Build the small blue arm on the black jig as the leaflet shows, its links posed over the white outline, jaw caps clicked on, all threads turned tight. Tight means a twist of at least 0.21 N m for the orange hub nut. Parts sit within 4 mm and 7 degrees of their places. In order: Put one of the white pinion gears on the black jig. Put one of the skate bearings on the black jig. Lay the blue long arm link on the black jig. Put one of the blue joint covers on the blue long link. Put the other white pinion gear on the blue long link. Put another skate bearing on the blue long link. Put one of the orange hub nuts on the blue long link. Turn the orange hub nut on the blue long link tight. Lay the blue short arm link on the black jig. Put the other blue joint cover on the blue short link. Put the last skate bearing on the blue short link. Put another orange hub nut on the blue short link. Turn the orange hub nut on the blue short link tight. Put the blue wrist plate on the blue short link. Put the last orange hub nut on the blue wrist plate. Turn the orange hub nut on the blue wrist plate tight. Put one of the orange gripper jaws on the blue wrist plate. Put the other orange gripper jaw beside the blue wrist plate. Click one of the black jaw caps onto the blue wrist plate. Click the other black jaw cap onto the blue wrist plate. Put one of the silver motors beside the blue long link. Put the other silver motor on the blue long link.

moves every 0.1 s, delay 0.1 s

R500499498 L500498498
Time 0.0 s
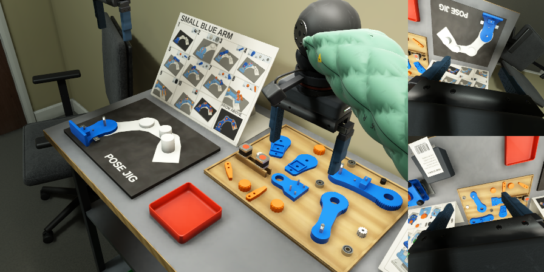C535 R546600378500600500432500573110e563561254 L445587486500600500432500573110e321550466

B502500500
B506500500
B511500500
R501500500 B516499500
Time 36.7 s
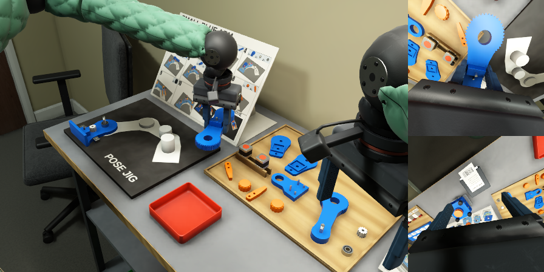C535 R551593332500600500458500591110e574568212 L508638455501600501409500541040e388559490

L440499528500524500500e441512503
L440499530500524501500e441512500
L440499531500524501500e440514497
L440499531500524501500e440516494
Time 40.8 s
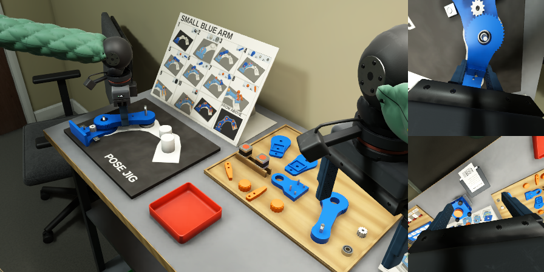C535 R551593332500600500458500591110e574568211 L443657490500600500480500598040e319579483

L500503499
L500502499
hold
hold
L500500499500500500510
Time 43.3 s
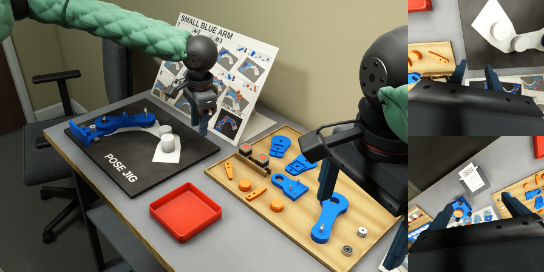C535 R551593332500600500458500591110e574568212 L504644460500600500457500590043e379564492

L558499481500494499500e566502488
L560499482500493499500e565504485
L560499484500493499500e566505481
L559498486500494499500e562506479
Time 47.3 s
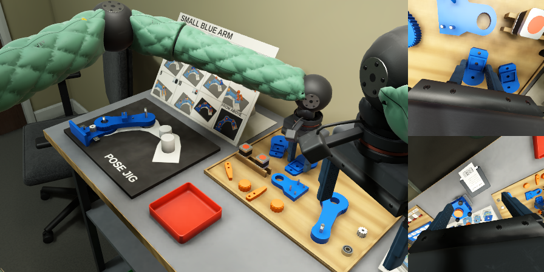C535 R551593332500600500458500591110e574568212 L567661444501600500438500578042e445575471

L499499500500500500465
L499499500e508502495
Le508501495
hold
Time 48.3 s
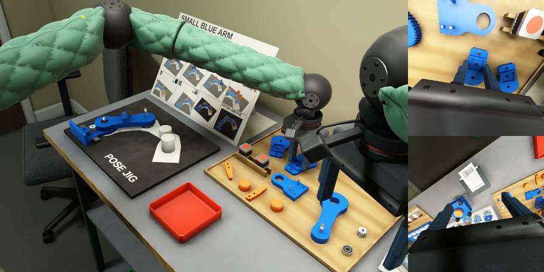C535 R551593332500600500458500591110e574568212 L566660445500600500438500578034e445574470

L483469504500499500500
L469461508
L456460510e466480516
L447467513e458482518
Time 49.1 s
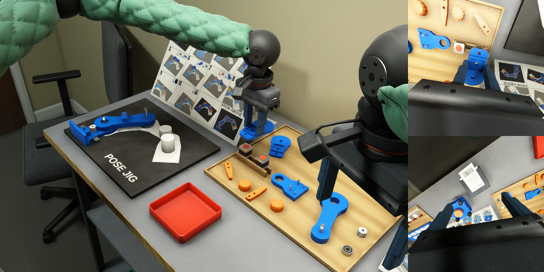C535 R551593332500600500458500591110e574568212 L532637453501600500437501577034e414560484

L437499516e446503513
L437499515e446503510
L437499515499499501500e444505508
L438499515e444507505
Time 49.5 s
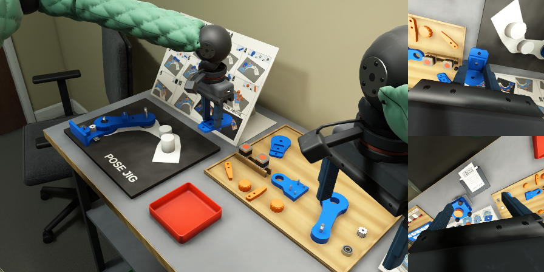C535 R551593332500600500458500591110e574568211 L505637460501600500436500577034e387560490

L439499515e444508502
L438500516e440511500
L437500516500499501500e439512497
L437499515e441512493
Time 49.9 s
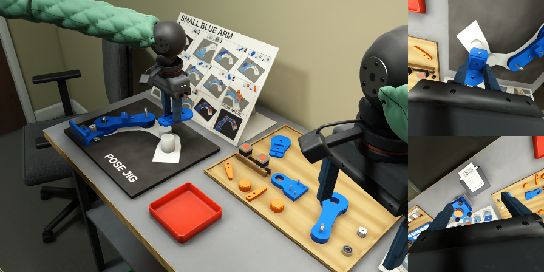C535 R551593332500600500458500591110e574568211 L478637467501600500435500576034e358563491

L438499515e440514490
L438499516500499500500e439516486
L439499515e441517483
L439500515
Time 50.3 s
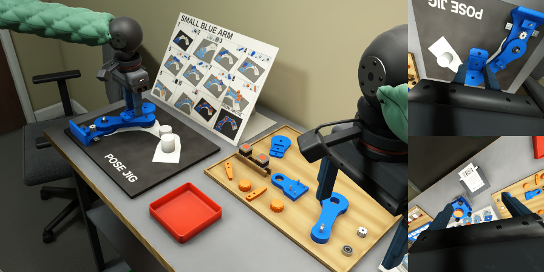C535 R551593332500600500458500591110e574568211 L451637474501600500434501575034e329569486

L442499514
L451500512500499501500
L460501509
L473507506
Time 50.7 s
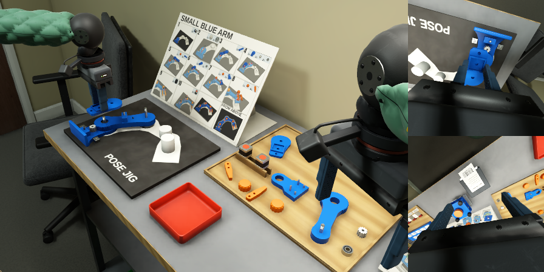C535 R551593332500600500458500591110e574568212 L430637479501600500434501575034e303578476

L483513504
L492516501
L498515499
L499510499
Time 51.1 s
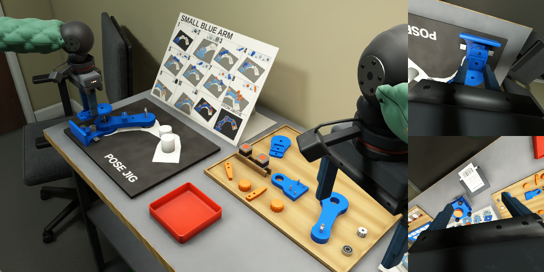C535 R551593332500600500458500591110e574568212 L421643481500600499434500575034e296583471

L499505499
hold
hold
hold
hold
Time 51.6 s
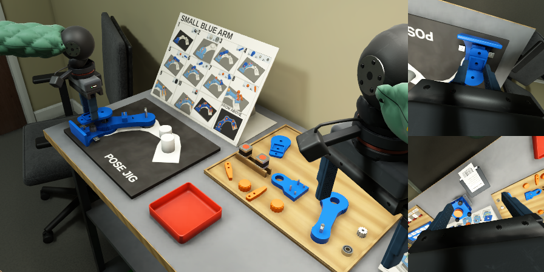C535 R551593332500600500458500591110e574568212 L421646481500600500434500575034e295583471

hold
L501499498
hold
L501498498
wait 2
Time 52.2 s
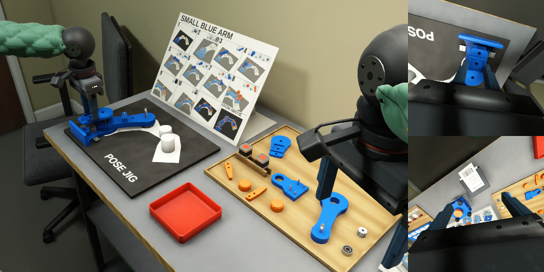C535 R551593332500600500458500591110e574568212 L422646481500600500434500575034e296583472

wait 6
L499499499
hold
L499500499500500499500
L499501500
L499502500
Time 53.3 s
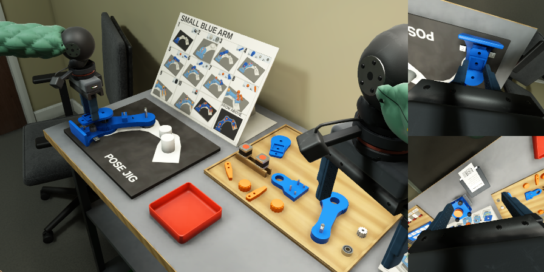C535 R551593332500600500458500591110e574568212 L422647481501600500434501575034e296583471

L499503499
L499503499
L500503499
L500504499
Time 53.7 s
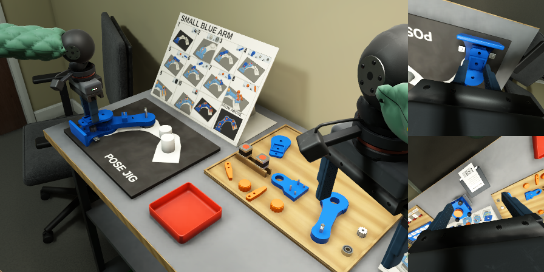C535 R551593332500600500458500591110e574568212 L421649481501600500434501575034e295584471

L500504499
L499504499
L499503499
L500503499
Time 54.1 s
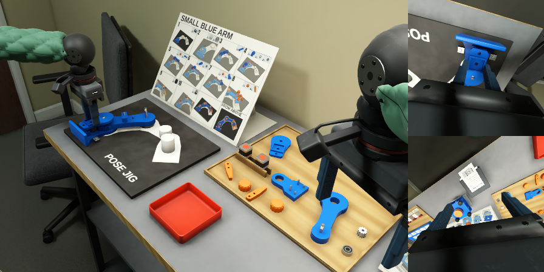C535 R551593332500600500458500591110e574568212 L421651481501600500434501575034e295584471

L500503499
L500503499
hold
L500498499
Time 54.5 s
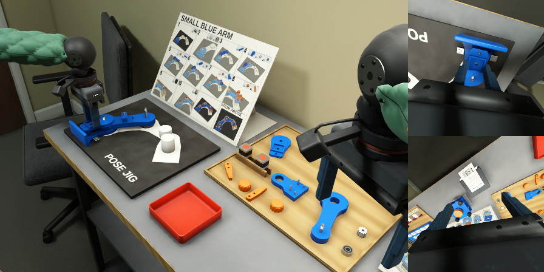C535 R551593332500600500458500591110e574568212 L422653481501600500434501575034e296584472

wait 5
L499499499501500500510
L499499499501500500508
hold
hold
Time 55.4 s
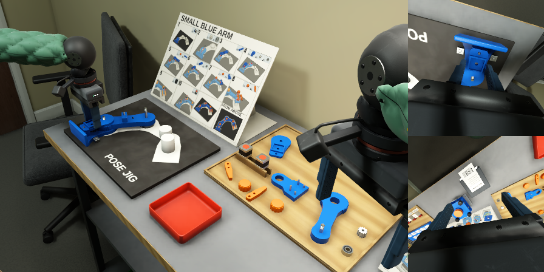C535 R551593332500600500458500591110e574568212 L421653481501600500434500575044e296584472

hold
L500495499
L500490498
L504484497500501500500
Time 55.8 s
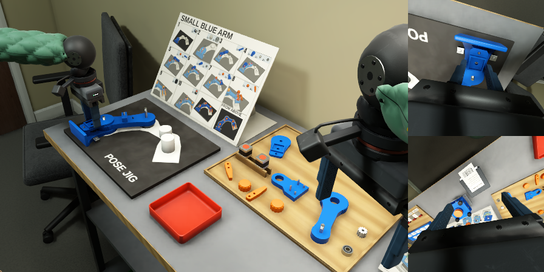C535 R551593332500600500458500591110e574568212 L421652481501600500434500575042e296584471

L509480495500502500491
L523483491500505500500
L537491485500508500500
L548497480500511500500e553483527
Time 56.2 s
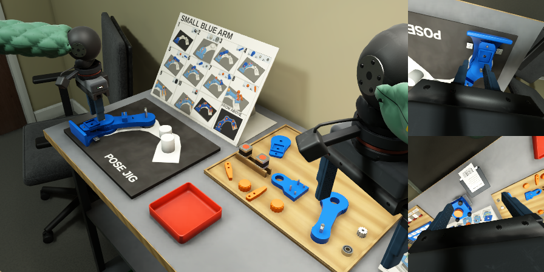C535 R551593332500600500458500591110e574568212 L429645479501600500438500578033e300582474

L556498477500513500500e563482529
L559497475500514500500e570481527
L557498473500514500500e570485523
L556499473500514499500e570489518
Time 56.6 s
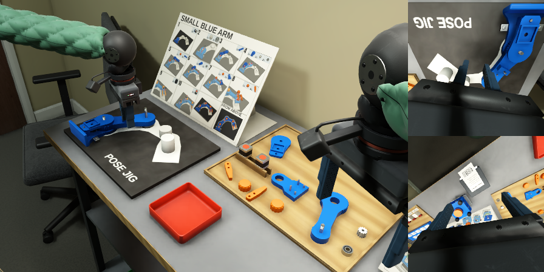C535 R551593332500600500458500591110e574568212 L453645469500600500455500589033e325574486

L556498472500514499500e571489514
L557498472500513499500e573491510
L557498472500513499500e574493506
L556499471500514500500e572495503
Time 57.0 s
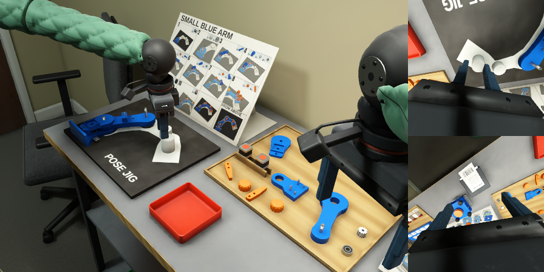C535 R551593332500600500458500591110e574568212 L479645457500600500474500597033e355569492

L555499471500514500500e571497499
L555499470500514499500e570499495
L554498470500514499500e567500492
L554498469500514499500e566501489
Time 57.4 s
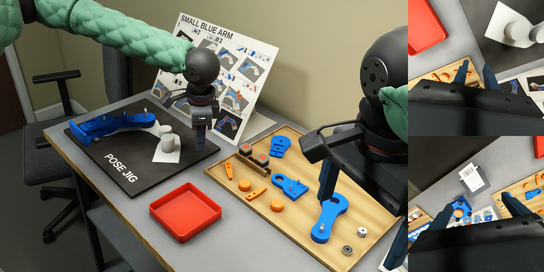C535 R552593332500600500458500591110e574568212 L504645444500600500495500600033e385566491

L554499469500514499500e566502485
L554499468500514499500e565505482
L552498468500513499500e561506480
L553498467500514499500e563508476
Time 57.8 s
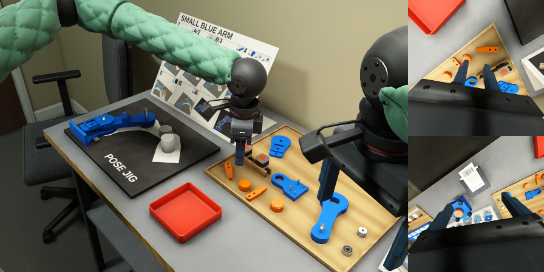C535 R552593332500600500458500591110e574568212 L529645430500600500517500599033e413566485

L552499467501514499500e561509473
L551499466500514499500e559508470
L551498465500514499500e557508467
L550498466500513499500e555511465
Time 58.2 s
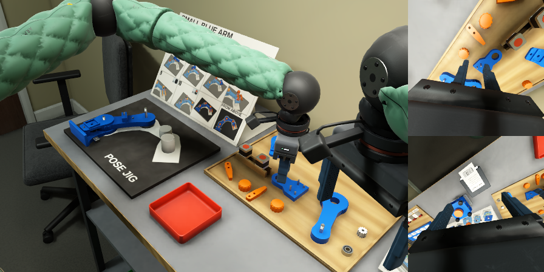C535 R552593332500600500458500591110e574568212 L552645414500600500537500593033e439567474

L550498464500513499500e555511461
L549498465500513499500e552512459
L547498466501513499500e549513457
L540499470501512499500e543512459
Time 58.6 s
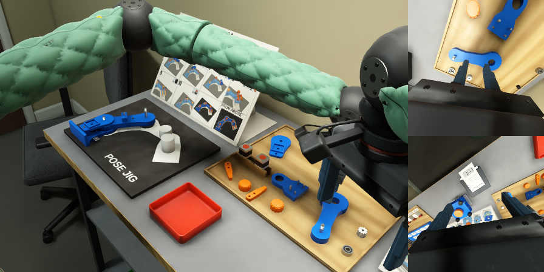C535 R552593332500600500458500591110e574568212 L575645398499600500555501583033e461570458

L534501473500510499500e536513463
L523507483500506499500e525515473
L514513489500504499500e520517479
L506517495e512517487
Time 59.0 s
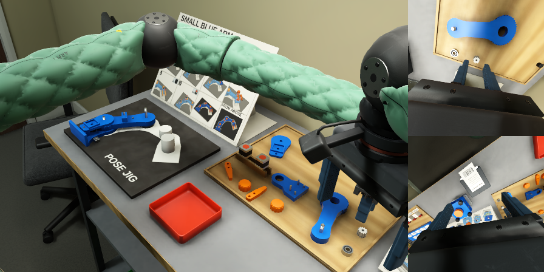C535 R552593331500600500458500591110e574567212 L589648388500600500566500575033e475573444

L501517499
L499512500
L499505500
L499500500
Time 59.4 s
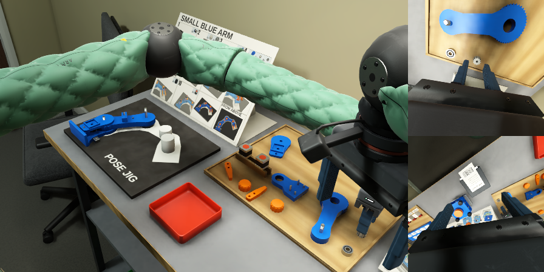C535 R551593332500600500458500591110e574567212 L590655387500600500567500575033e477578442

hold
L498499500500501500500
hold
hold
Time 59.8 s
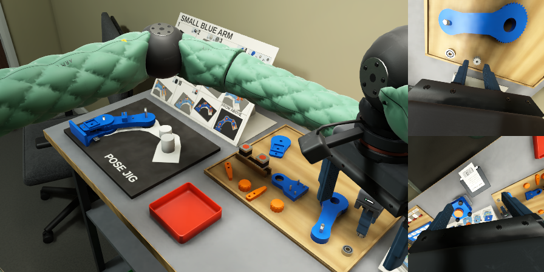C535 R551593331500600500458500591110e574567212 L590655387500600500567500574033e477578441

hold
hold
L498498500
L497497501
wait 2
L498499500
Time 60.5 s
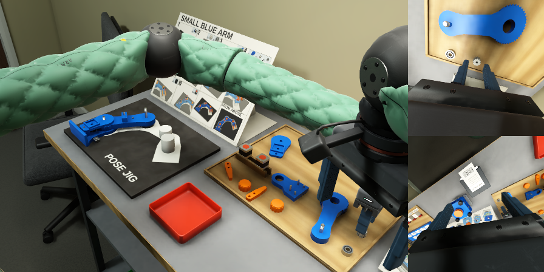C535 R551593332500600500458500591110e574567212 L590655387500600500567500574033e477578442

hold
L498500500500499500500
L499503501
L499508501500499500500
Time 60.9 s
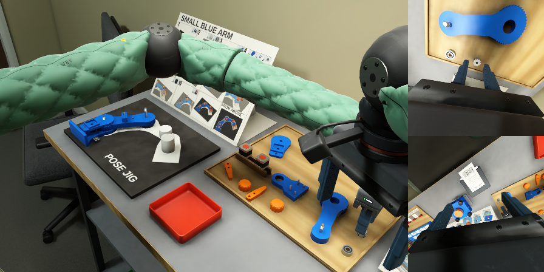C535 R551593332500600500458500591110e574567212 L590655387500600500567500575033e477578442

L499512501
L499513501
L499509500
L499504500
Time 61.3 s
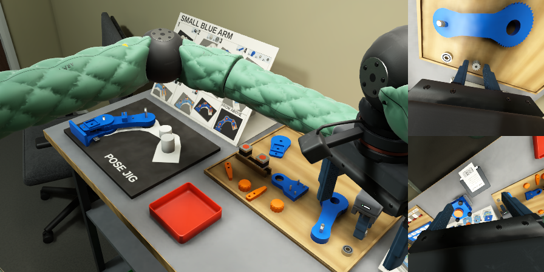C535 R551593332500600500458500591110e574567212 L590661388500600500566500575033e477582442

L499501500
hold
L498498500500499500467
Le504501494
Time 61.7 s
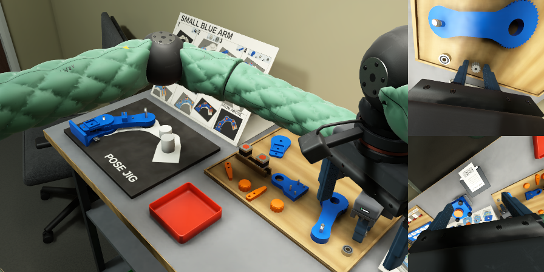C535 R551593332500600500458500591110e574567212 L590662388500600500566500575033e477583442

hold
hold
hold
hold
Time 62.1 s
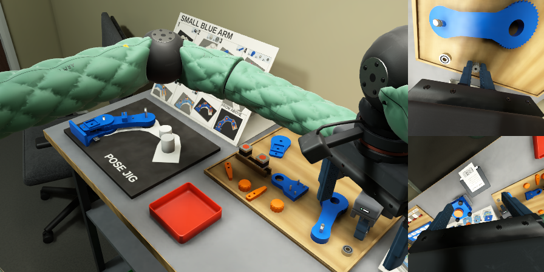C535 R551593332500600500458500591110e574568212 L590662388500600500565500576018e477582442

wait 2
L499495500
L498490501
L493480504500499499500
L485470509500498499500
L474463518500496500500e482483519
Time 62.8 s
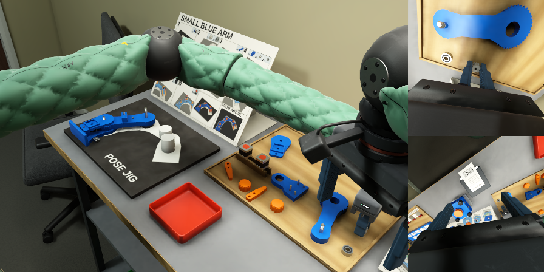C535 R552593332500600500458500591110e574568212 L589658388500600500565500576018e476579443

L463463525500494501500e474481526
L455470532499492501500e466483532
L451481535499491500500
L449491536500490501500
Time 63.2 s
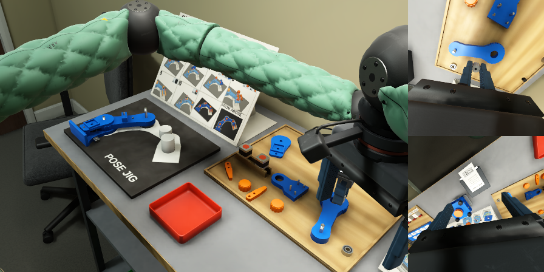C535 R551593332500600500458500591110e574567212 L574644399501600500558500581018e462569457

L449496537500490501500e457498532
L449499537500491501500e455497530
L447499537500491501500e453501529
L449499536500491501500e453502526
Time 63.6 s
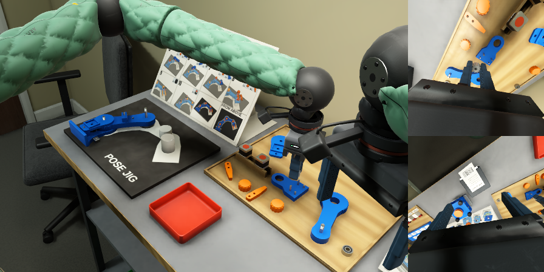C535 R552593332500600500458500591110e574568212 L553642415501600500546499589018e440566472

L449499537500490501500e451502524
L448499537500490501500e449502522
L448500537500491500500e449503519
L449499536500491500500e450505516
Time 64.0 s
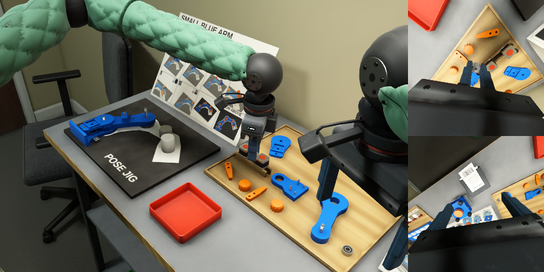C535 R551593332500600500458500591110e574568212 L530641432500600500532500595018e416565484

L449499536500491501500e448505514
L449499536500491501500e448504511
L449499537500490500500e446506509
L449499537500490500500e446505506
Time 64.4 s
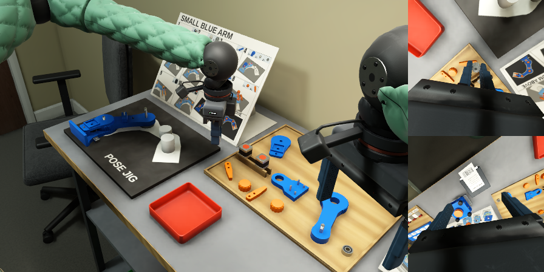C535 R551593332500600500458500591110e574568212 L508642448500600500519500598018e391566491

L449499536499491501500e448505503
L449499536500491501500
L449499537500491500500
L450499536500491500500e448509496
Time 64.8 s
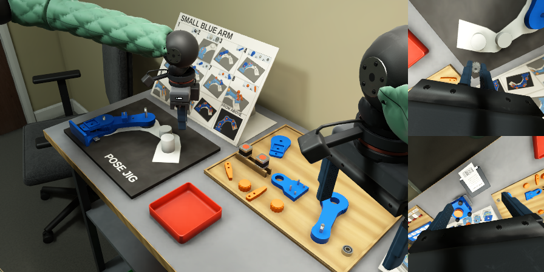C535 R551593332500600500458500591110e574568211 L486642464500600500504500600018e364568492

L449499537500491500500e450507493
L450499536500491500500e452507491
L454499532500491501500
L462499527500493501500
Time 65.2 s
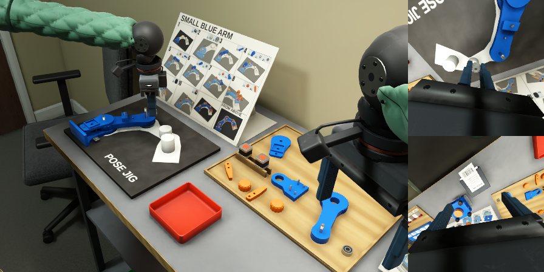C535 R551593332500600500458500591110e574568211 L467642478501600500492500600018e338571489

L470500522501495500500
L478504515501496500500
L487507508500497500500
L494509504
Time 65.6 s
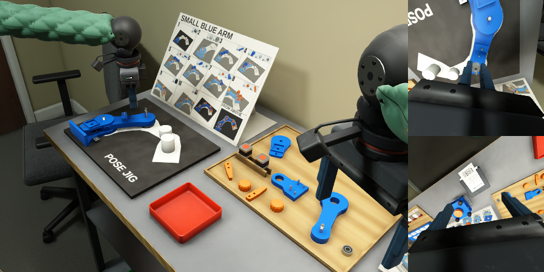C535 R551593332500600500458500591110e574568212 L450643490501600500481500598018e324576485

L498509501
L499506499
hold
L500499499
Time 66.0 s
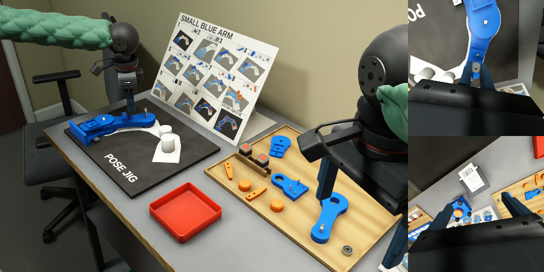C535 R551593332500600500458500591110e574568212 L449647492500600500480500598018e323577485

L500499499
hold
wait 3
L500499498
L501499498
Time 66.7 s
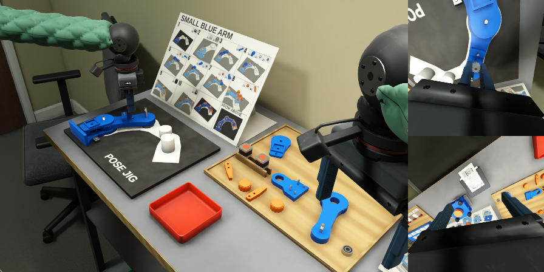C535 R551593332500600500458500591110e574568212 L449647492500600500480500598018e323577485

hold
hold
hold
L499498499
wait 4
L499499499
L499501499
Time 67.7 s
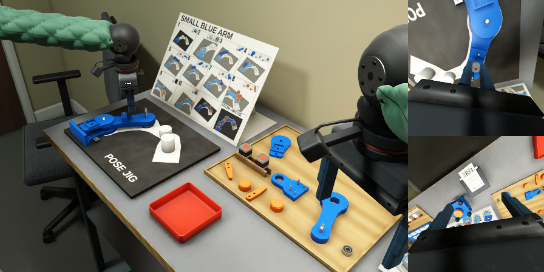C535 R551593332500600500458500591110e574568212 L449647491500600500480500598018e323577485

L499502499500499501500
L499503499
L499503499e505496502
L499503499e505497502
